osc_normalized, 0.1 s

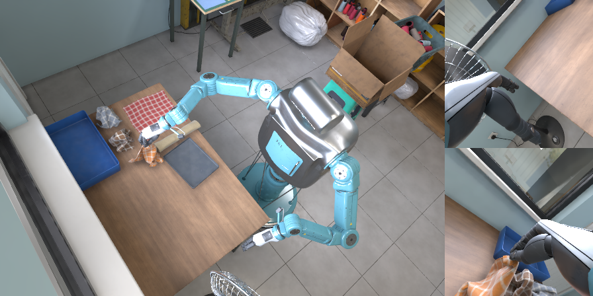R 648 -415 202, 33 -9 -94, 91 -24 34, 0, tips 17 40 125, 21 48 125, 7 48 126. L 492 230 105, 7 -2 -100, -96 25 -7, 96, tips 15 12 123, 21 -106 124, 5 -106 126. Base. Camera 948 261 1505, -39 -31 -87, -78 61 13

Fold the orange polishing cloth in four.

[-0.005, -0.006, 0.057, -0.004, -0.034, 0.007, 1.00, 0.000, 0.000, 0.000, 0.000, 0.000, 0.000, 0.000, 0.000, 0.000, -0.003, 0.000, 0.000, -0.001, -0.007, 0.000, -0.91, 0.000, -0.041, 0.003, 0.000, 0.022, 0.003, -0.006, 0.030, -0.003, 0.000, 0.000, 0.000]
